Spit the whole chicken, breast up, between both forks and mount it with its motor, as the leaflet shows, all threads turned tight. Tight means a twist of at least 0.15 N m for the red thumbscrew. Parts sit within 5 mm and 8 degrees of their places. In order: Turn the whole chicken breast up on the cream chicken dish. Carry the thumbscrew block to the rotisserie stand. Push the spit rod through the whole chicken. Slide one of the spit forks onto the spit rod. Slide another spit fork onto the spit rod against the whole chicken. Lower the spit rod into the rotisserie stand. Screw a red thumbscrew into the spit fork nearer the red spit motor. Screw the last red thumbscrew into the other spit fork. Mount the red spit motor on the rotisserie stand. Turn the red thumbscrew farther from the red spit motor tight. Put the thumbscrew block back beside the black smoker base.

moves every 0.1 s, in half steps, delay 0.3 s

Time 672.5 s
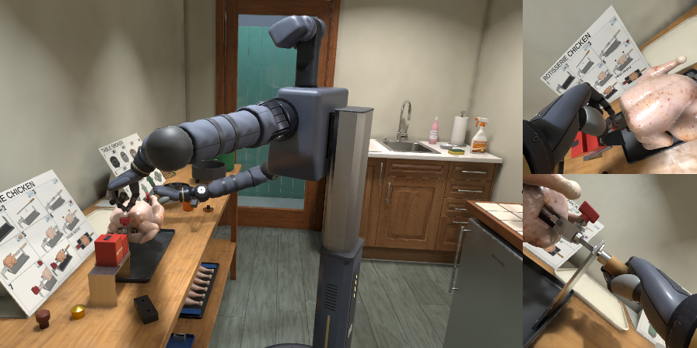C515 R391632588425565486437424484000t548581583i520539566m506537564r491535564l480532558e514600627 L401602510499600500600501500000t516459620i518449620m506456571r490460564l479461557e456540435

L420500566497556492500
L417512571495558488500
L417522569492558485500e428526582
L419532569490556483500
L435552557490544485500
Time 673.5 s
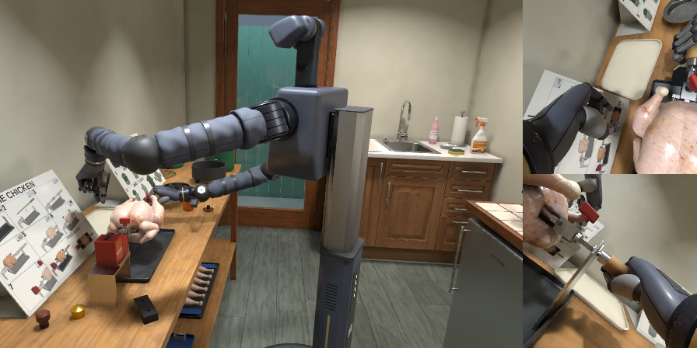C515 R391632588425564486437424484000t548581583i520539566m506537564r491535564l480532558e515600627 L371609537515598486570480432012t515472624i515435625m506456574r490460566l478461560e432551465

L522514502
L516504500
L510500501
L510500501
L512500501
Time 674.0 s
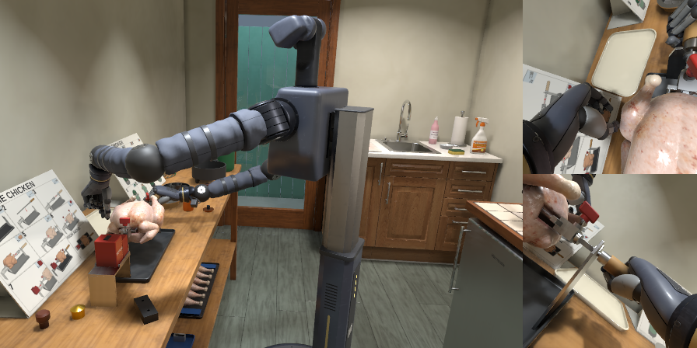C515 R391632588425565486437424484000t548581583i520539566m506537564r491535564l480532558e514599627 L374620537514598486570480431011t515472624i515435625m506456574r490460566l478461560e433556466

L512500501t503503501
L510502501t504505501
L508502501
Lt505507502
L508500501t506508502
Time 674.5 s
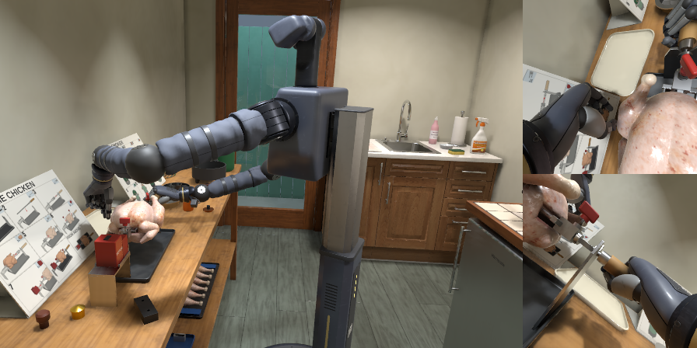C515 R391632588425564486437424485000t548581583i520539566m506537564r491535564l480532558e515600627 L376620537514598486570480431007t512468623i515435625m506456574r490460566l478461560e434556465

Lt506509502
Lt507510502
L502502502t508511502
L498502502t508511502
L494502501t507510502
L490500501t505508501
L490500501
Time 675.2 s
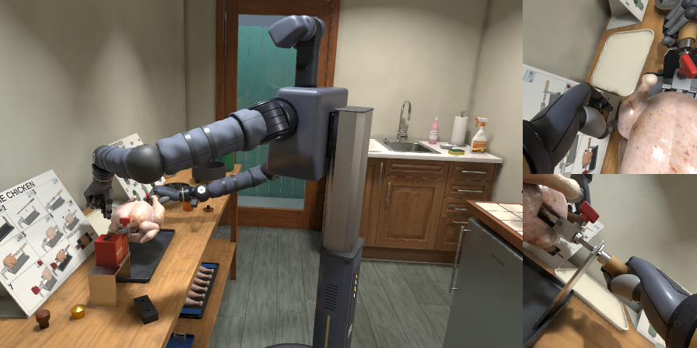C515 R391632588425564486437424485000t548581583i520539566m506537564r491535564l480532558e515600627 L376620537514598486570480431009t514470624i515435625m506456574r490460566l478461560e434556465

hold
Lt500501500
Lt499499500
Lt498498500
Lt498497500
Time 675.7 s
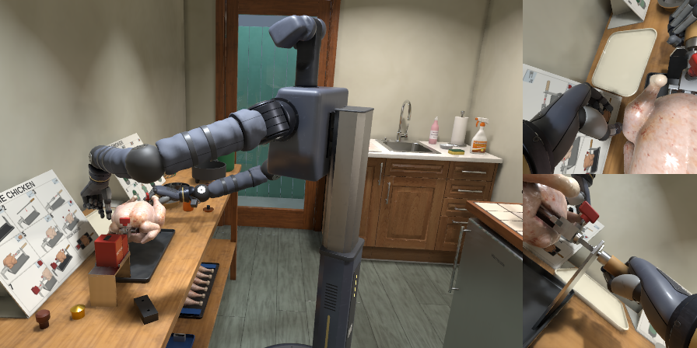C515 R391632588425565486437424484000t548581583i520539566m506537564r491535564l480532558e514600627 L373620537515598486570480431018t519478625i515435625m506456574r490460566l478461560e433556466

Lt497496500
L498496500t498501499i500494500
L492476501t498510499i499486500
L488450501t499513499i500485500
L490424501
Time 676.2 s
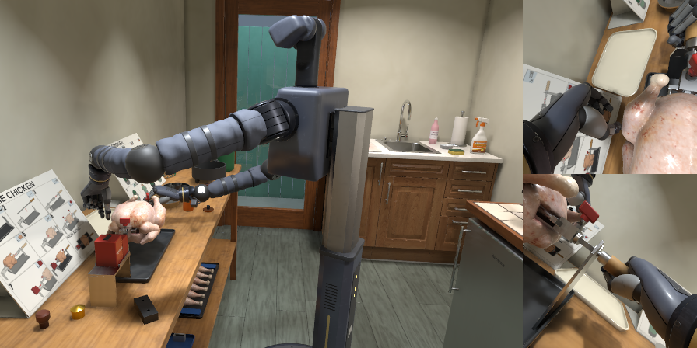C515 R391632588425564486437424485000t548581583i520539566m506537564r491536564l480532558e514599627 L373620537514598486570480431015t517475625i515435625m506456574r490460566l478461560e433556466

L498410498t500505500i500496500
L512412485500492502500
L529424467502482504500
L546450441503472508500
L558476424503464510500
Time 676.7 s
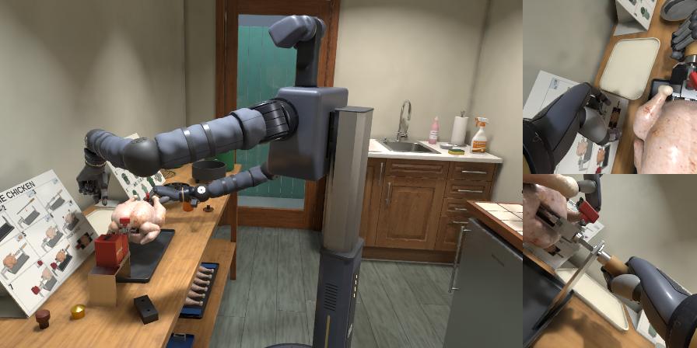C515 R391632588425564486437424484000t548581583i520539566m506537564r491536564l480532558e514599627 L371605537514598486570480431034t515487624i515419625m506456574r490460566l478461560e432551466

L566490417505462510500
L566492417505460510500
L566492419505460510500
L566492419505460510500
L566496419505460508500
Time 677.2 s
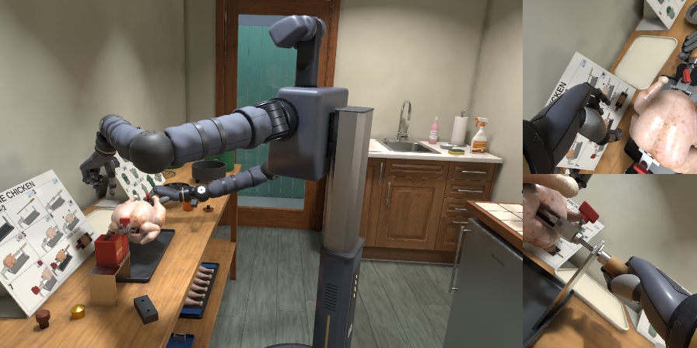C515 R391632588425564486437424484000t548581583i520539566m506537564r491536564l480532558e514599627 L383593520509599492587488452035t515488624i515419625m506456574r490460566l478461560e445544445

L566500419503458506500
R504496500 L564504419502458502500e579454466
L564508419502460500500e582460472
L564512419502460498500
L564516419502460496500
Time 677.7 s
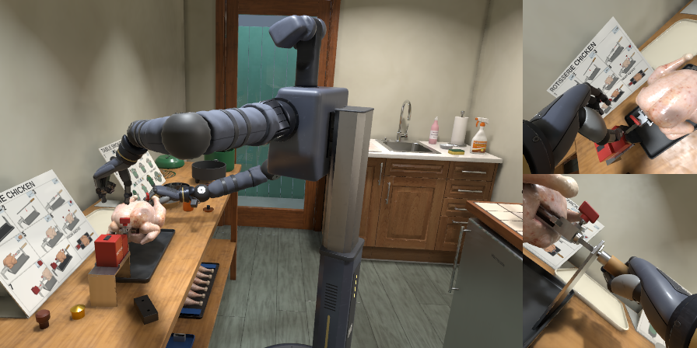C515 R391632588425564486437424485000t548581583i520539566m506537564r491536564l480532558e514599627 L400592498502600499599498489035t515488624i515419625m506456574r490460566l478461560e468530428

L562518419501460494500
L562518419501460494500
L562524421499460494500e562472498
L559532426499464494500e550482501
L546554439501472494500e526494499
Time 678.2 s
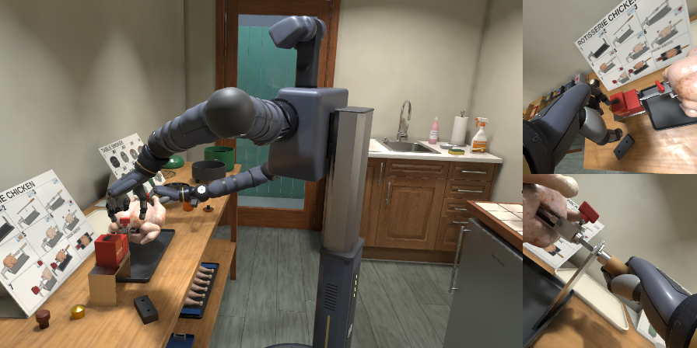C515 R391632588425565486437424484000t548581583i520539566m506537564r491536564l480532558e515600627 L417596475503600503596496527035t515488624i515419625m506456574r490460566l478461560e489518422

L532578459500480496500
L516592478500488498500
L503594494
L500582500
L500566502
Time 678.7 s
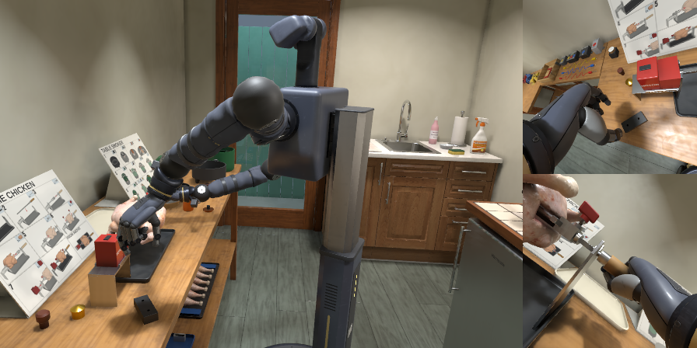C515 R391632588425565486437424484000t548581583i520539566m506537564r491536564l480532558e514600627 L431609456507600505584491554035t515488624i515419625m506456574r490460566l478461560e499515422

L502538502
L502512502
L500500502
hold
hold
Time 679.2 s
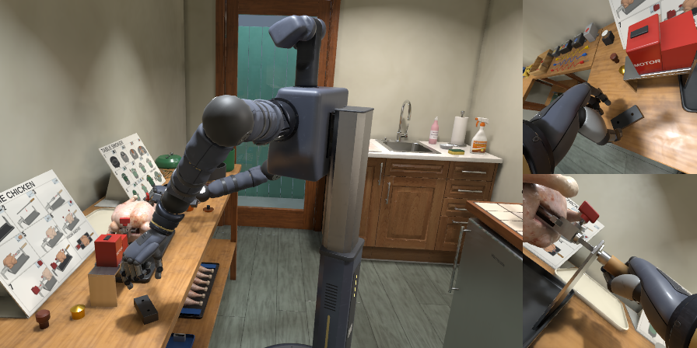C515 R391632588425565486437424484000t548581583i520539566m506537564r491536564l480532558e515600627 L431629456507600505583491556035t515488624i515419625m506456574r490460566l478461560e486523422

Rt505496506i501503497m499505499r499502494
Rt515480518i502503497m498506501r499501492
Rt518472519m498506502r499501492
Rt517468516m498506501r500501491
Rt510466511m499505499
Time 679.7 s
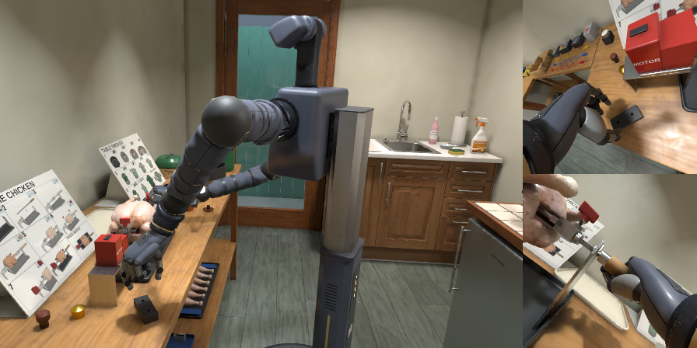C515 R392632588425565486437424485000t551579587i520539567m506537566r490535563l480532558e515600627 L431629456507600505583491556035t515488624i515419625m506456574r490460566l478461560e486523422

Rt508460507i500502495m500503496r501502492
Rt499458508i499502494m502501493r500503497
Rt501458499i498501493m504500491r500505500
Rt497461494i497501493r499506503
Rt497475495m504501491r499506503
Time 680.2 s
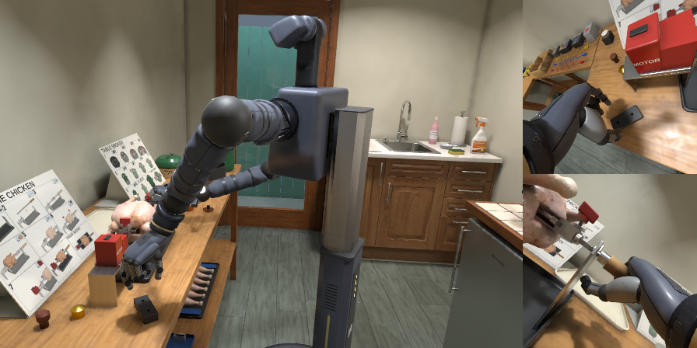C515 R392632588425565485437424484000t570528611i521539567m504540568r491533557l480532558e514599627 L431629456507600505583491556035t515488624i515419625m506456574r490460566l478461560e486523422

Rt496492501m502501492r498506503
R504496500496496500500t497504504i500502494m500502493r498506503
hold
hold
Rt503499499i502504498m497505500r501502494
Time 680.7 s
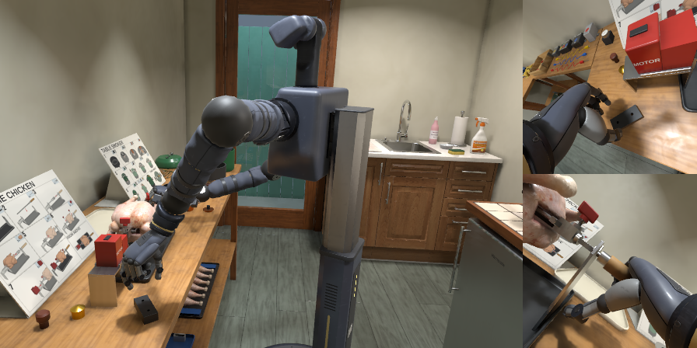C515 R391632588425565486437424485038t566485609i519538566m508537565r490534560l480532558e515600627 L431629456507600505583491556035t515488624i515419625m506456574r490460566l478461560e486523422

Rt503497498i500498504m500499507r500500508l502501508
Ri500498505m501501509r500501509l502502509
Ri501502509m501502510r499501510l500502509
Ri502503509m500503510r499503510l499502509
Ri502503509m499503510r499504510l499503509
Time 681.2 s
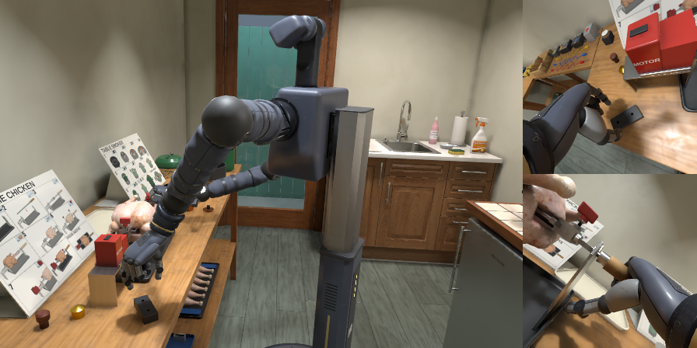C515 R392632588425565485437424485035t568488610i520538569m506537569r490535568l480532563e515600627 L431629456507600505583491556035t515488624i515419625m506456574r490460566l478461560e486523422

R502502500506502499500t498500501i500504509m499504510r499504510l500504509 L500500500
Rt493500504i500505509m499505510r500505510l500505509
Rt491500505i500505508m499506510r500506509l500506508
Rt491500505i500502507m499507510r500507509l500507508
Ri499501505m499508509r500508509l499507508
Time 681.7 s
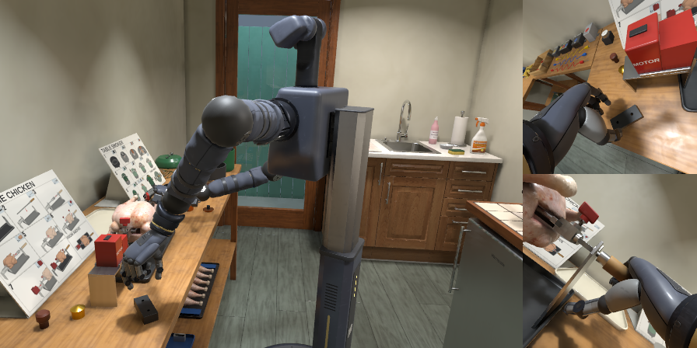C515 R392632588426566487436425484040t567487611i522542583m506541586r489540584l479536577e515600626 L431629456507600505583491556035t515488624i515419625m506456574r490460566l478461560e486523422

Rt497500502i499500505m500507509r500507508l498508507
Rt498500501i500500505m500505507r500505506l496507507
Ri500501505m500503506r500503505l499506505
Ri500499503m500499504r500499504l500502504
Ri499493500m500497503r500498503l502499502
